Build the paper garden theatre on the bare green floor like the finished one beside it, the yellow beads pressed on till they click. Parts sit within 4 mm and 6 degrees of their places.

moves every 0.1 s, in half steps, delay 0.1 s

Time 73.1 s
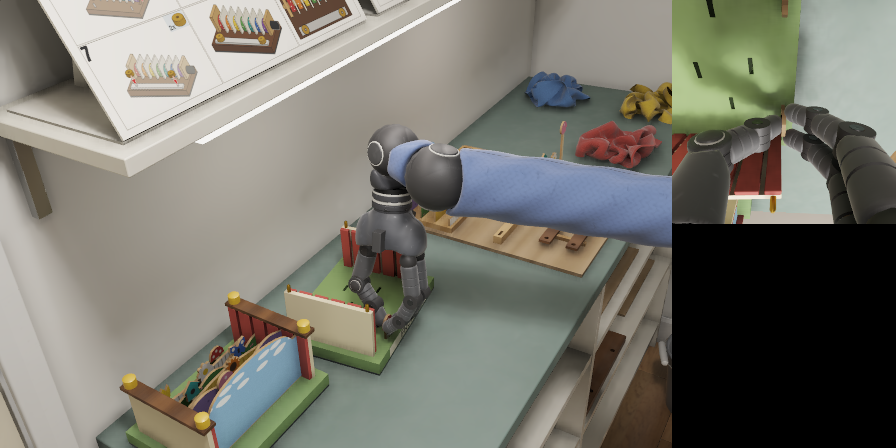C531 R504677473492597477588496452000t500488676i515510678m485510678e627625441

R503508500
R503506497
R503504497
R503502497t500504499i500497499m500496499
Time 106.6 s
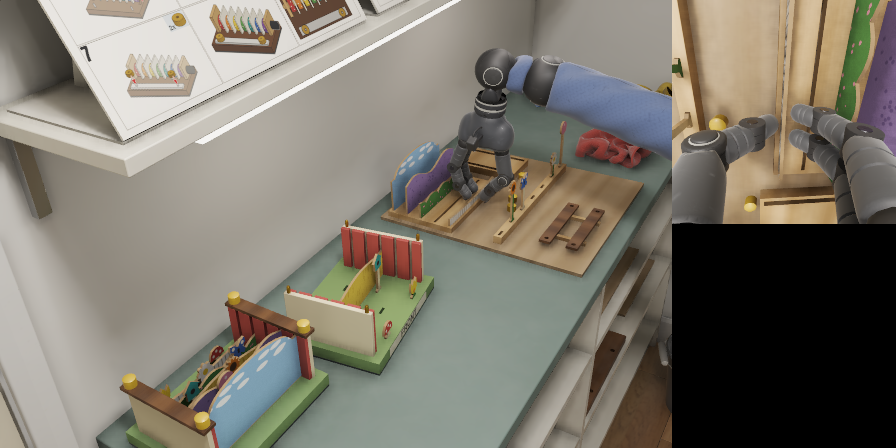C531 R557682578491599506419489558012t500482677i515516678m485517678e654631483

Rt500505500i500496500m500496500
R502496499i500495500
Rt500505500m500495500
Rt500505500i500495500m500495500
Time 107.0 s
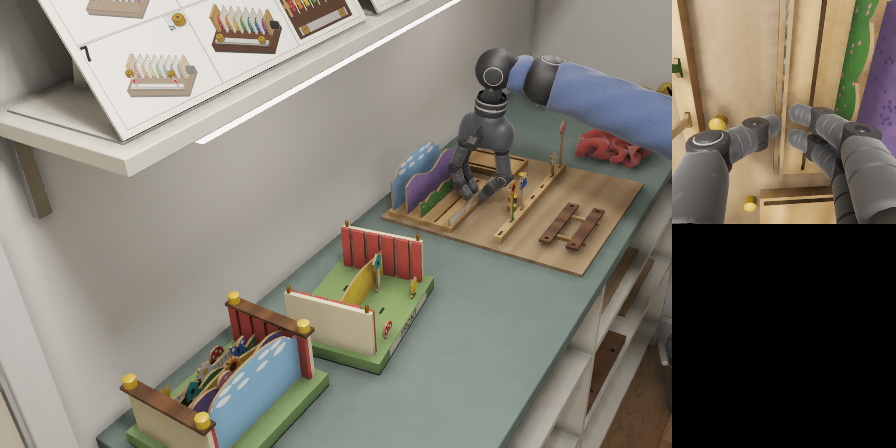C531 R557682578491599506419489558005t500486677i515514678m485514678e654631483

Rt500505500i500495500m500495500
Rt500501500i500495500m500495500
R503498497t500503498i500498499m500498499
Rt500506497i500497498m500497498
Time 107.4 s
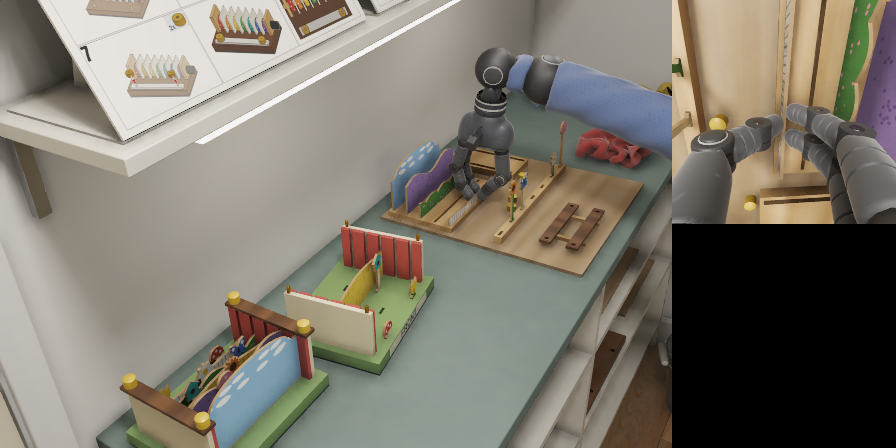C531 R557682578491599506419489558001t500487678i515511679m485511679e653630483

Rt500509496i500495497m500495497
Rt500509496
Ri500494498m500494498
hold
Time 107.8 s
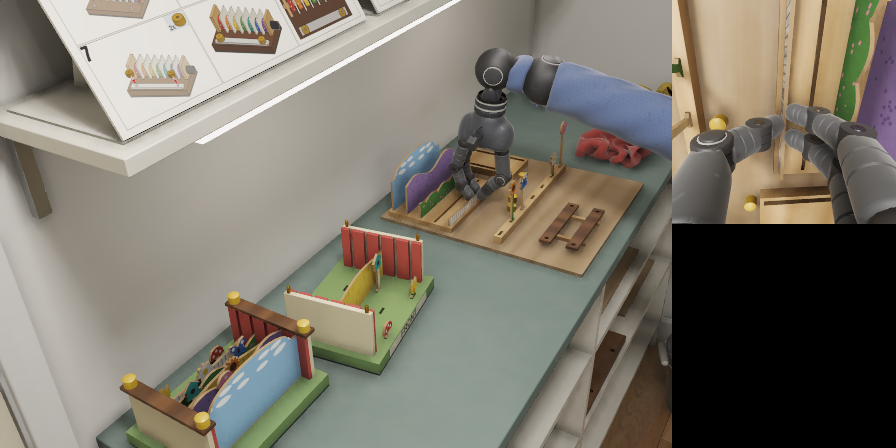C531 R557682578491599506419489558000t500489676i515511678m485511678e653631483

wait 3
R503484497
R502468496
R498456491501500502500
R492450481
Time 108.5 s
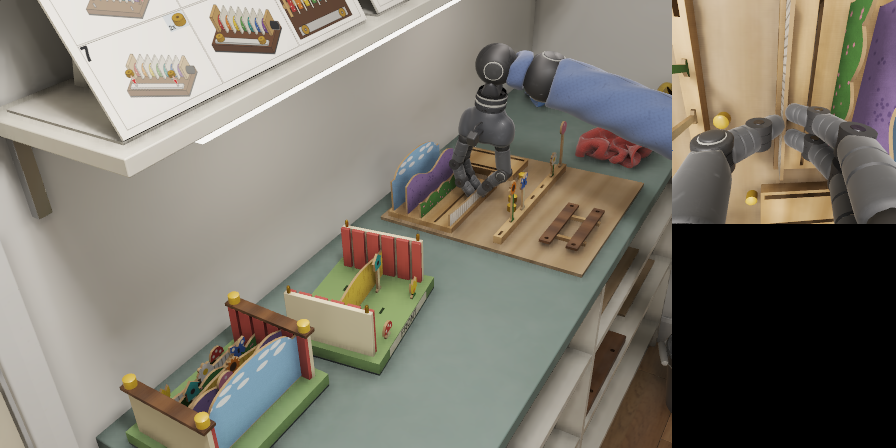C531 R557679578491599506419489558000t500489676i515511678m485511678e653631483

R477450459499498506500
R461450436500498510500
R451452416502498512500
R446448407502498512500
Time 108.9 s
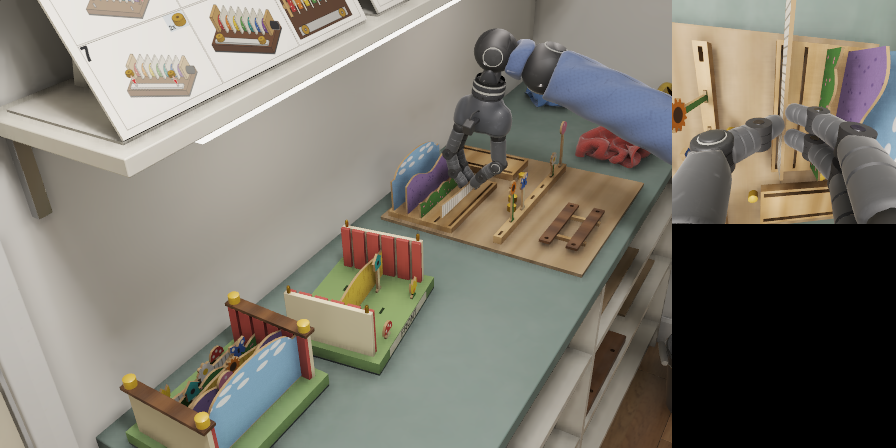C531 R551669568486599507419485557000t500489677i515511678m485511678e648631475

R445448403500498513500
R443450400500498513500
R443454400502498512500
R441458401502496512500
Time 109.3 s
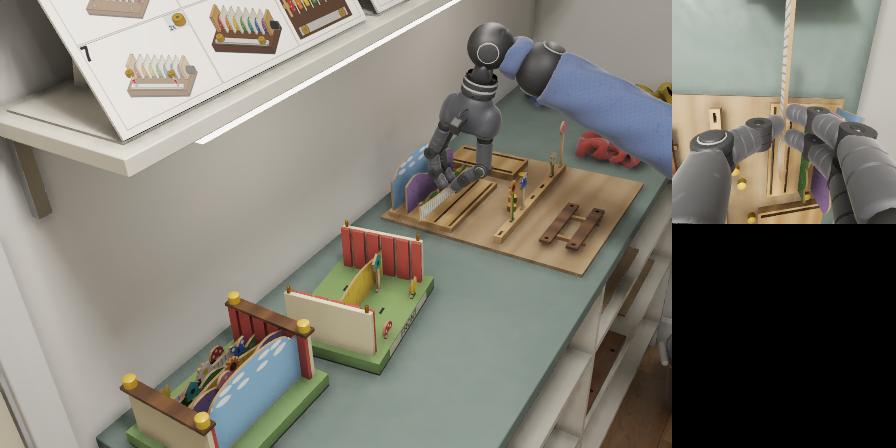C531 R537658545477597508420476555000t500489677i515511678m485511678e644634459

R441468398502494509500
R440474397503494507500
R439480392505492503500
R440484394503492500500
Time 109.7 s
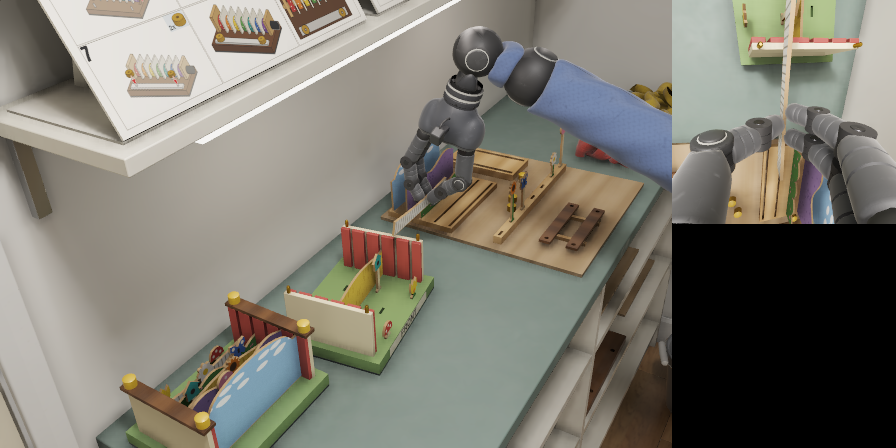C531 R525654526472596509419471552000t500489676i515511678m485511678e644635453

R442488395501492494500
R444490396498492491500
R451498401494492487500
R464508416491492482500e438468470
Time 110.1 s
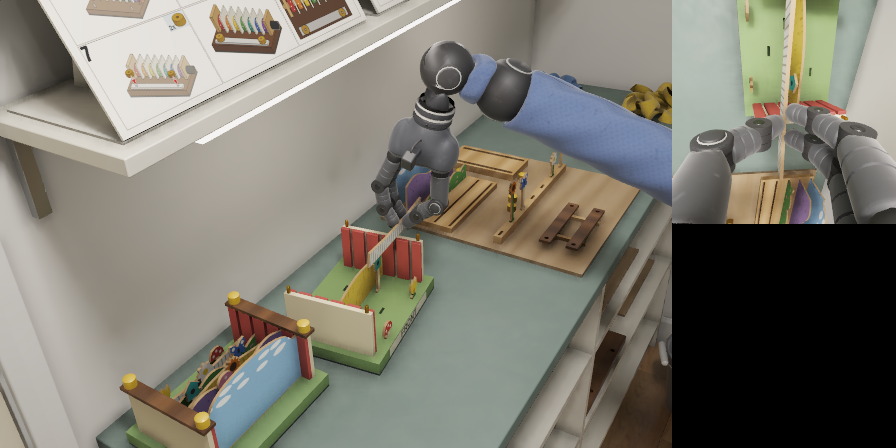C531 R513652504476597509415475547000t500489677i515511678m485511678e641633452

R477514436488494482500e442468470
R489512458489498486500
R500508477492500493500
R504500492496500498500
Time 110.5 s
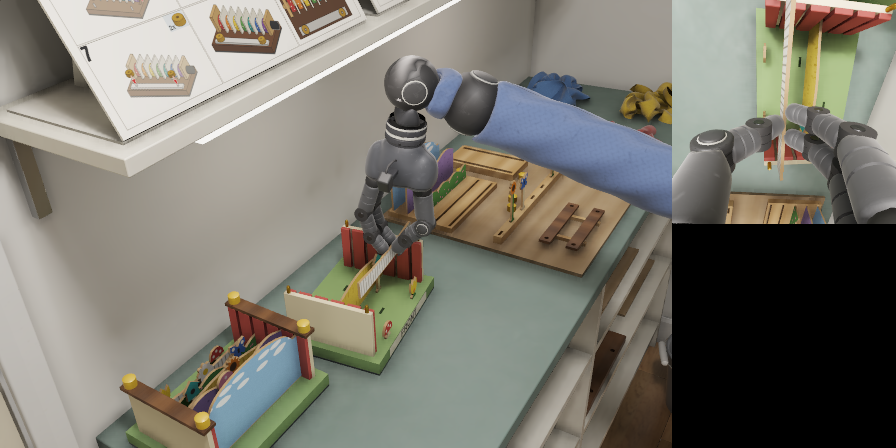C531 R508656493488599501412489545000t500489677i515511678m485511678e631628446

R504496499
hold
hold
hold
R503498500
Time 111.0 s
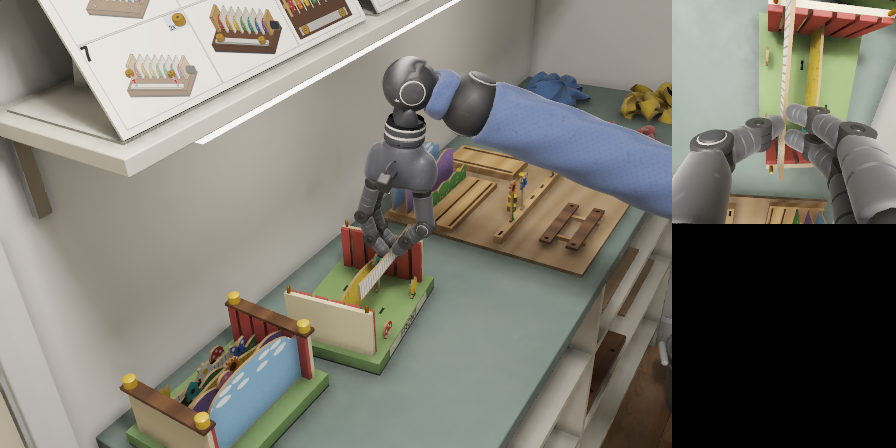C531 R508656492488599500412489546000t500489676i515511678m485511678e630628445

hold
R503498500
hold
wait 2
R503496497501500502500
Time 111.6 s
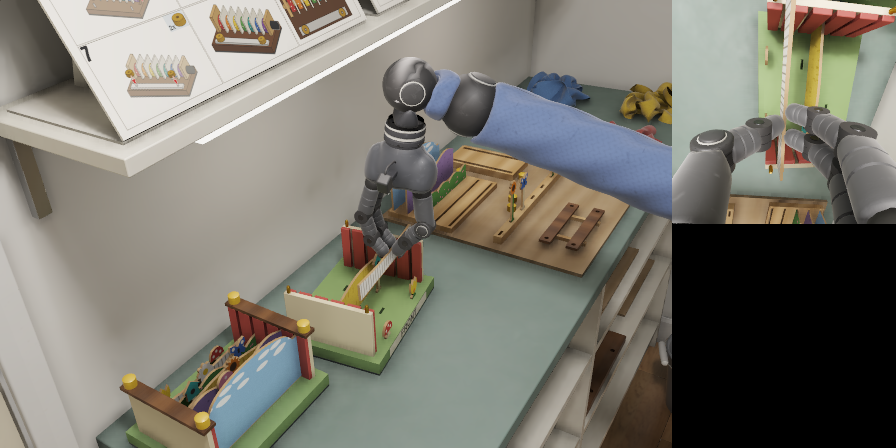C531 R508656493488599500412489546000t500489676i515511678m485511678e630628445

R503494497504500505500
R506494498503500507500
R507494497503500507500
R505498496502500506500
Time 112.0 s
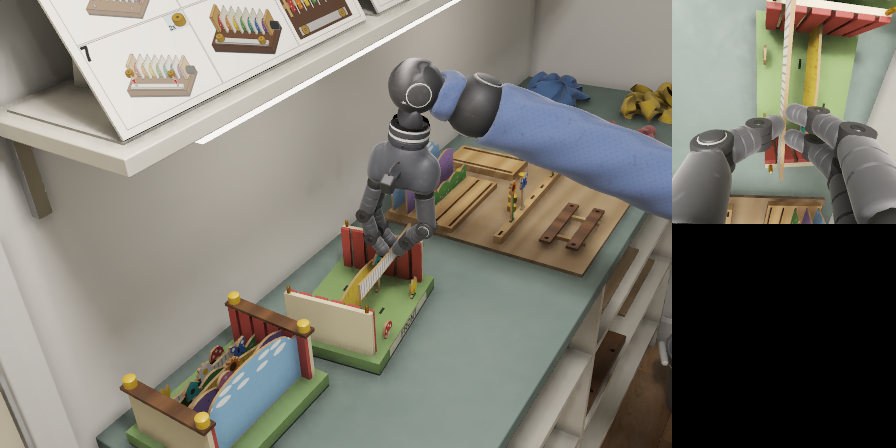C531 R509656492484599502412485545000t500489677i515511678m485511678e633630445

R503500497
R503504500
R502506499
R503506500
